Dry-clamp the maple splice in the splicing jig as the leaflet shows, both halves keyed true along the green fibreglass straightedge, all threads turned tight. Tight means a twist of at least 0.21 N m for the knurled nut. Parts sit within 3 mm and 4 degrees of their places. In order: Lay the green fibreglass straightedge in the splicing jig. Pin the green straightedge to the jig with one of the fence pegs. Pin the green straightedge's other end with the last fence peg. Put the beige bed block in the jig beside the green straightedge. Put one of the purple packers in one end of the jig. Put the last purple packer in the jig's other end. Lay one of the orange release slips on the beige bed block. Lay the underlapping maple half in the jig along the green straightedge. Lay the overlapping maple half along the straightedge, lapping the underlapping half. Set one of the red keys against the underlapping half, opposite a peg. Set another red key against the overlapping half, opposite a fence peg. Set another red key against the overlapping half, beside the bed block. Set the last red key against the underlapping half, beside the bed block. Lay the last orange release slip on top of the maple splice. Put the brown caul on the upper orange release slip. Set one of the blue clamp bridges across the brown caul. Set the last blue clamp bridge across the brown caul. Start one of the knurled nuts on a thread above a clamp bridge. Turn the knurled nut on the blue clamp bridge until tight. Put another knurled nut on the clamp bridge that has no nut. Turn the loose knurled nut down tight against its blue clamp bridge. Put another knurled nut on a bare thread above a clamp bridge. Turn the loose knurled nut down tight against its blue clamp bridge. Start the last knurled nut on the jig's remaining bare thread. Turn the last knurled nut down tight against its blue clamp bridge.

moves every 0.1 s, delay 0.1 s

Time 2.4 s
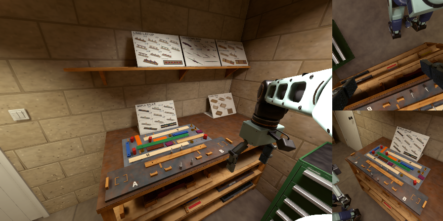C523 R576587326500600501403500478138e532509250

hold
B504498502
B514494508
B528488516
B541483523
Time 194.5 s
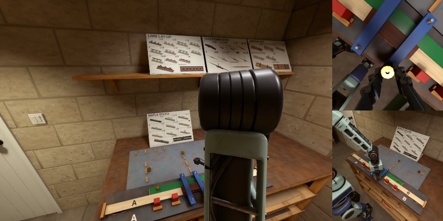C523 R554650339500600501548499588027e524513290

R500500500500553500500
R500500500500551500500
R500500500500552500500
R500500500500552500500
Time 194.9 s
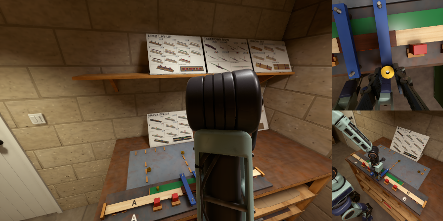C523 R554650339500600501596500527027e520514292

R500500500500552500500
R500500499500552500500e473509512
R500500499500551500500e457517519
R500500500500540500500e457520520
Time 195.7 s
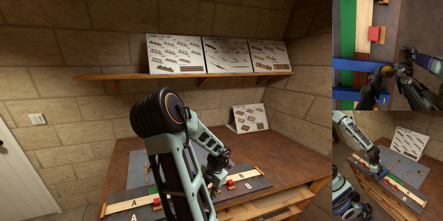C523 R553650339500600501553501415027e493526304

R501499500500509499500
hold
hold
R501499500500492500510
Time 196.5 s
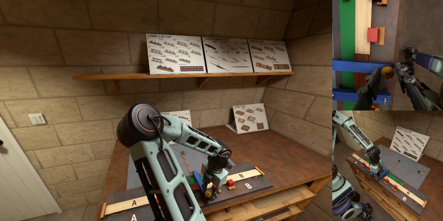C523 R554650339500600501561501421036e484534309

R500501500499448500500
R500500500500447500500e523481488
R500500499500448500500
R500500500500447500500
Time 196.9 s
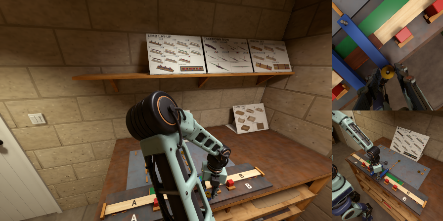C523 R553650339500600501599500489036e494525303

R500500501500447500500
R500500500500448500500
R500500499500448500500
R500500500500448500500
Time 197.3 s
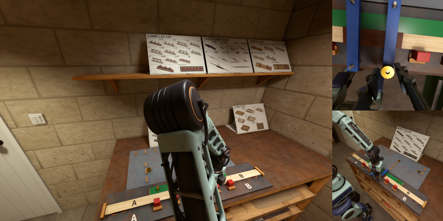C523 R554650339500600500577500564036e505519298

R500500500500447500500
R500500500500447500500
R500499500500449500500
R500499500500448501500
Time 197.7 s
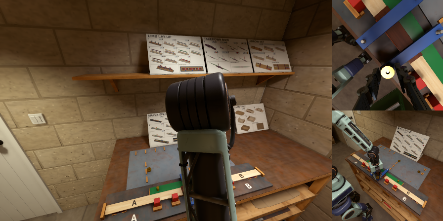C523 R554650339500600501508499600036e514515294

R500500500500448501500
R500500500500448500500
R499500500500447500500
R500500500500448500500
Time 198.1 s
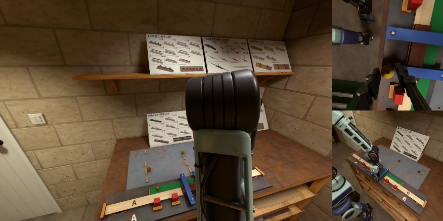C523 R554650339500600501434499575036e521514292

R500500500500448500500
R500500500500447500500
R500500500500448500500
R500500500500448500500e504500498
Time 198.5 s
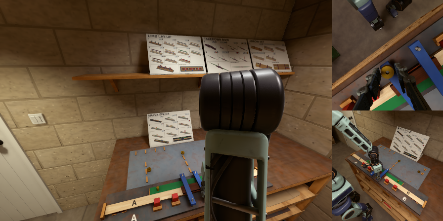C523 R553650339500600500400500505036e525513290

R500500500500451500500
R500500500500470500500
R500500500500489500500
hold
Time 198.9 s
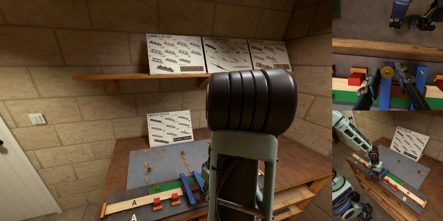C523 R554650339500600500418500443036e527513289

hold
R500500500500508500480
R500500500500518500500
R500500500500533500500
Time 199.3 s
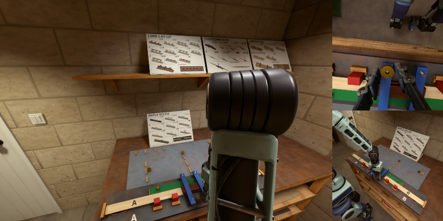C523 R554650339500600500416500446035e527513289

R500500499500546500500
R500500499500551500500
R500500499500552500500
R500500499500553500500
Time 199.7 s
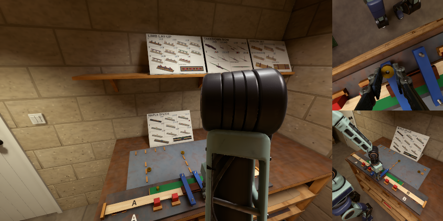C523 R554650339500600501400500505027e524513290

R500500499500554500500e488502505
R500500499500553500500
R499500499500553500500
R499500499500553500500
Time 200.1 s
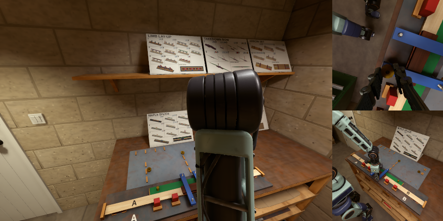C523 R554650339500600501434500575027e520514292

R499500499500552500500
R499500499500553500500
R499500499500552500500e482506508
R499500500500552500500
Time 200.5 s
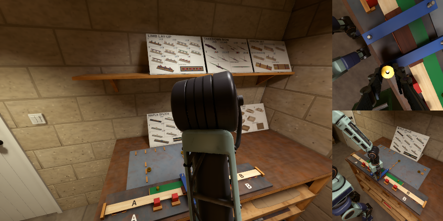C523 R554650339500600501508499600027e514515294

R499500500500553500500
R500500500500552500500
R500500500500553500500
R500500500500553500500
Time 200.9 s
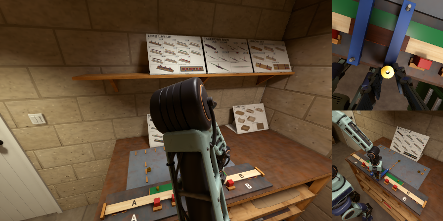C523 R554650339500600501577500564027e506519298

R500500500500553500500
R500500500500553500500
R500500500500553500500
R500500500500552500500
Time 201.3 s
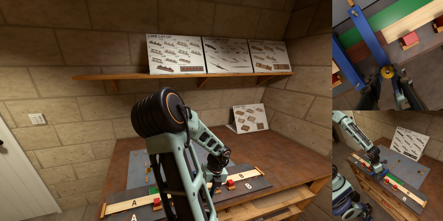C523 R553651339500600501599500490027e495525303

R500500500500552500500
R501499500500553500500
R501499500500549500500e474529516
R501499500500531500500
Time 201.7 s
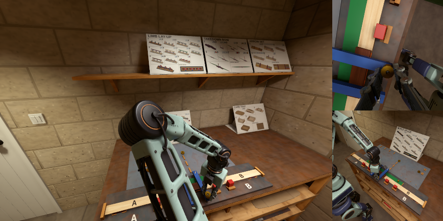C523 R553651339500600501562501422027e484534309

hold
hold
hold
R501499500500492500510
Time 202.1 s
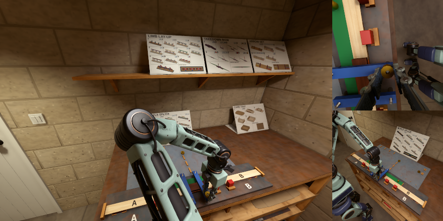C523 R553651339500600501538501408027e480540312

R501499500500482500509
R501499500500466499500
R500500499500453499500
R499501499500446500500
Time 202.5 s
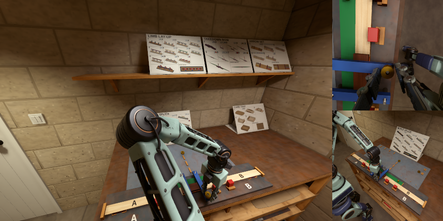C523 R554650339500600501562501422036e483536310

R500500500500446500500e522480488
R500500500500445500500
R499500500500446500500
R500500500500446500500
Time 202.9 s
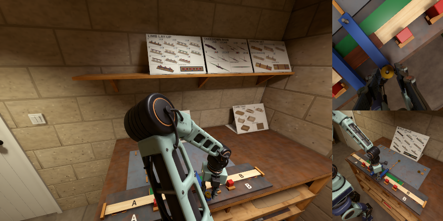C523 R554651339500600501600500492036e493527305

R500500500500446500500
R500500500500446500500
R500500500500447500500
R500499500500447500500
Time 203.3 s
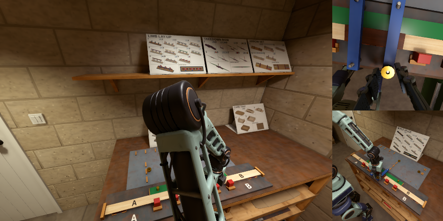C523 R553651339500600501573500568036e504519299

R500499500500447500500
R500500500500445500500
R500500500500445500500
R500500500500447500500
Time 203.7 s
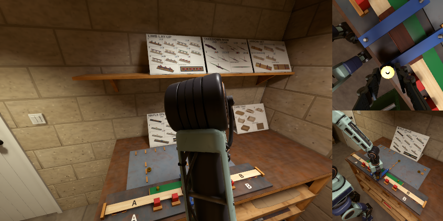C523 R554651339500600500500500600036e514516295

R500500500500446500500
R500500499500446500500
R500500500500446500500
R500500500500446500500
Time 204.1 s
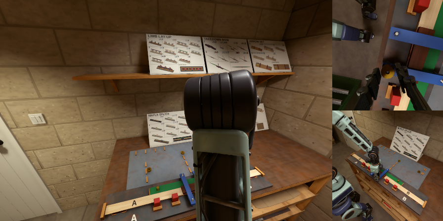C523 R554651339500600500427500568036e520514292

R500500500500446500500e506499497
R500500500500446500500
R499500500500445500500
R500500500500446500500
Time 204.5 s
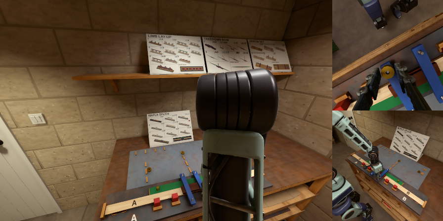C523 R554651339500600501400501493036e524513290

R500500500500447500500
R500500500500446500500
R500500500500450500500
R500500500500469500500
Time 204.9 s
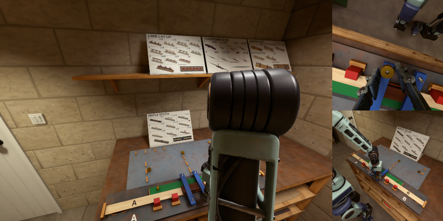C523 R554651339500600501437501422036e528513289

R500500500500489500500
hold
hold
R500500500500508500480
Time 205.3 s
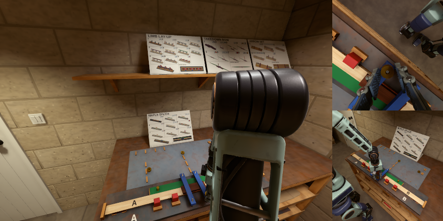C523 R554651339500600501462501408036e529513289

R500500500500518500500
R500500500500533500500
R500500500500547500500
R500500500500552500500
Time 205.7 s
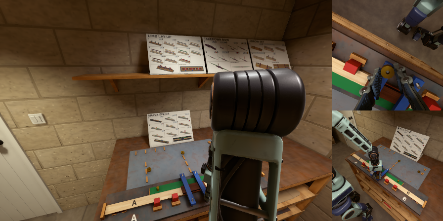C523 R554651339500600501438501422029e528513289

R500500500500553500500
R500500499500553500500e490502505
R500500499500553501500
R500500499500552501500
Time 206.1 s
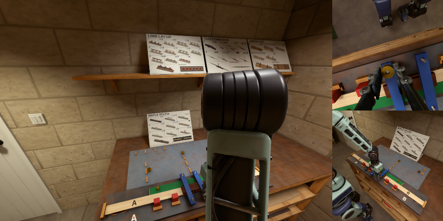C523 R554651339500600501400501491028e524513290

R500500499500552500500
R500500499500553500500
R500500499500553500500
R500500499500552501500
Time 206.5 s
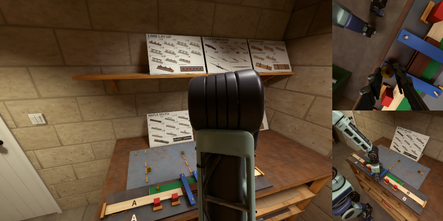C523 R554651339500600501424500565028e520514292

R500500499500553501500e484505507
R500500500500552500500
R500500500499552500500
R500500500499552500500
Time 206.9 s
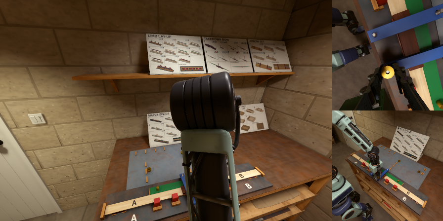C523 R554651339500600501494499600028e514516294

R500499500500553500500
R500499500500553500500
R500499500499553500500
R500499500499552500500
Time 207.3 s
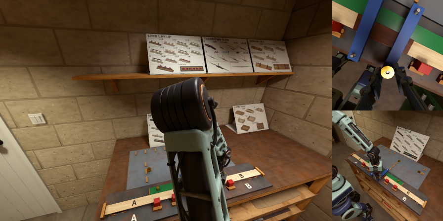C523 R553651339499600501568500573028e506519298

R500499500500552500500
R500499500500552499500
R500499500500550500500
R500499500499531500500
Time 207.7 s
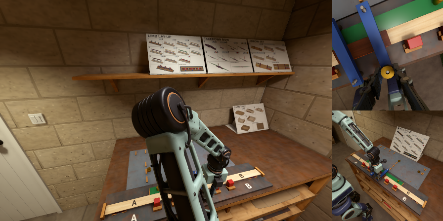C523 R553651339500600501600500504028e495525303

R500499500499512500500
R500499500500504500500
hold
R500499500500504500500
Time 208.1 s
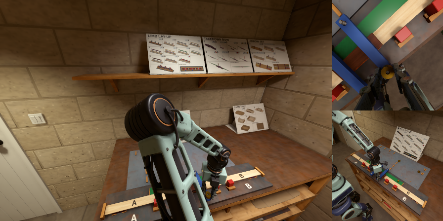C523 R553651339500600501597500477028e491528306

R500499500500516500500
R500498500500527500500
R500498500500520500500
R500498499500508500500
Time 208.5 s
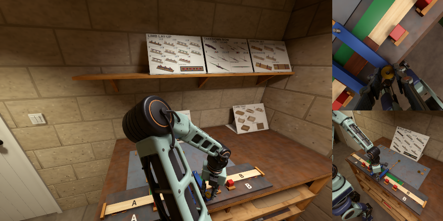C523 R553651339500600501591501458029e489530307

hold
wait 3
R500497499
R500496498
hold
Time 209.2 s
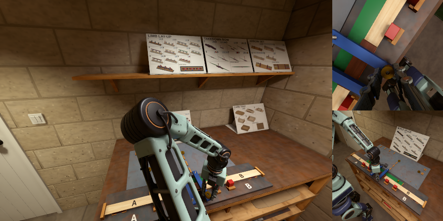C523 R553651339500600501588501452028e488531307

hold
R500496498500500500511
hold
hold
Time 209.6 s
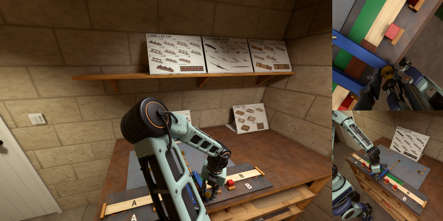C523 R554651339500600501588500452034e488531307

hold
R500496502500499500500
R499484504500497500500
R497479510500490500500
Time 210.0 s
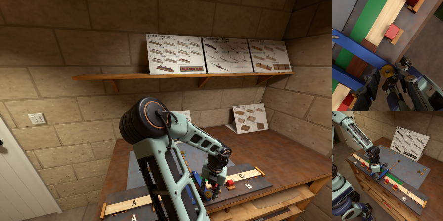C523 R554648339500600501588501453040e488530306

R495485521500478500500
R494493530499469500500
R493498534499466500500
R492500536500464500500e509502511
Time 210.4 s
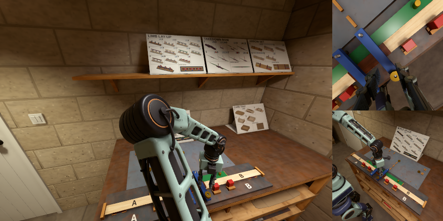C523 R551643349500600500599500487040e489528304

R492500536501463500500
R491500537501463500500
R492499536501464500500
R492500536500463500500
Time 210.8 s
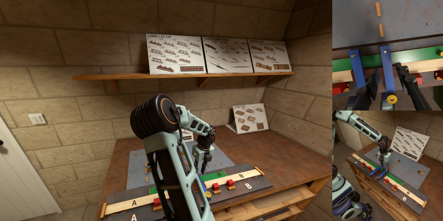C523 R547643365500600500591500541040e493529309

R492500536500463500500
R491500537501463501500
R491500535501464501500
R492500536501463500500e508511517
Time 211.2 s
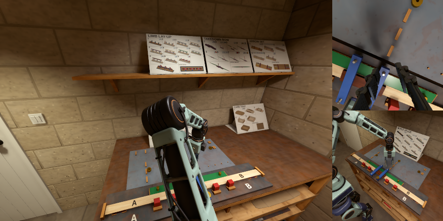C523 R544643381500600500554500584040e498532316

R492500536501464500500
R492500536500463501500
R492500536500463501500
R492500537501463500500
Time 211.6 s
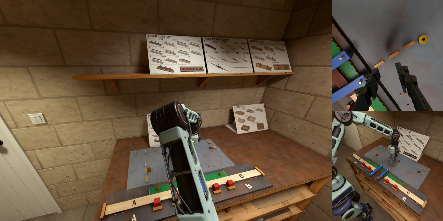C523 R540643397500600499501501600040e503538324

R491500536501463500500
R492500536501463501500
R492500536501464501500
R492502535501465501500
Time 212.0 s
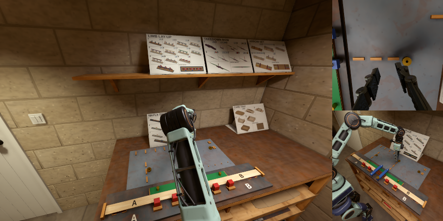C523 R537642413500600499448501585040e509545332

R492507533501467500500
R494513526501474500500
R497519514500486500500
R499517505501494501500
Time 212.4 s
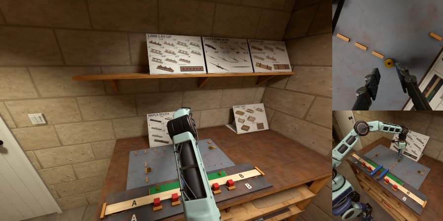C523 R534646425500600499417501555040e514557341

R499510502501498501500
R500502500
hold
hold
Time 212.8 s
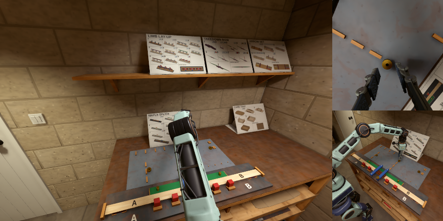C523 R534650426500600500415500553040e515560342

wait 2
R500501501
hold
R500501501
hold
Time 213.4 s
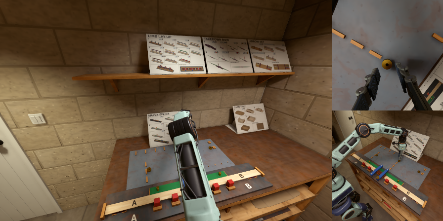C523 R534650426500600500415500553040e515560342

hold
R500509499500500500506e496504501
R501517499
R501522500
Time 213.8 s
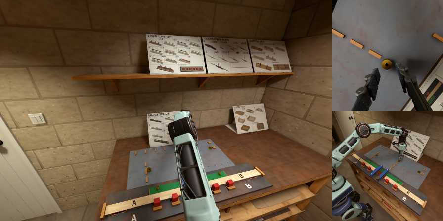C523 R534652426500600500415500553042e515561343

R501522500
R500519500
R500515500
R500507500
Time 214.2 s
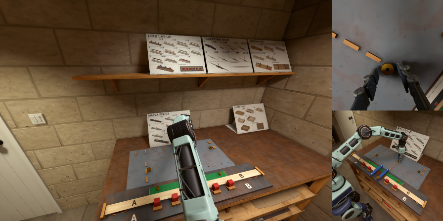C523 R534661426500600500415500553046e515565344

hold
hold
hold
R500500500501500500472
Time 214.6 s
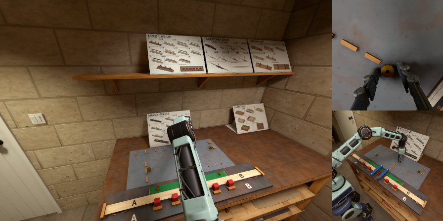C523 R534663426500600500415500553046e515565345

hold
hold
hold
hold
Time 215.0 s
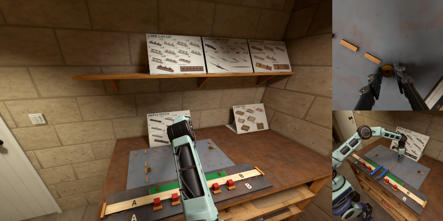C523 R534663426500600501415499553030e514564344

hold
R500498500
R500488499500498500500
R499477496500494500500
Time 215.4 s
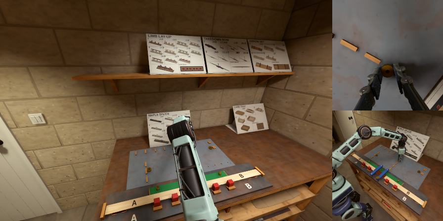C523 R534662426500600501415499552029e514564344

R498475488499482500500
R497481481499471500500
R497488478500465500500
R497492476500463500500
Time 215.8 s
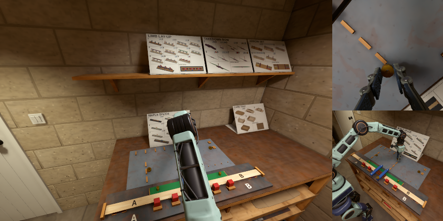C523 R533653420499600501403499522029e514555340

R497494476499463500500
R497494477499463500500e501479485
R496493476499462500500
R496493476500463500500
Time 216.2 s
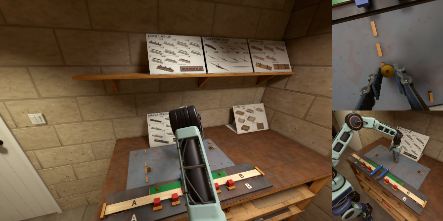C523 R532650410499600501406500466029e515544332

R497494477500463500500
R497494476499462500500
R497494476499462500500
R497494476500462500500
